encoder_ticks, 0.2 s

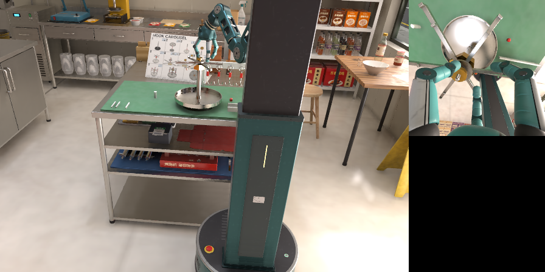R joints -31 24 105 24 -95 150, 443 273 1079, 1 0 -100, -33 -94 -1, 64, tips 0 -44 153, 33 19 152, -33 19 152. Torso joints 835. Base. Camera -1245 185 1558, 87 4 -49, 7 -100 4
1694,2320,3244,2326,964,3755,64,0,-44,153,33,19,152,-33,19,152,835,0,0,2048

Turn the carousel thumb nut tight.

1708,2298,3285,2334,942,3752,59,0,-36,152,33,20,152,-33,19,152,835,0,0,2048
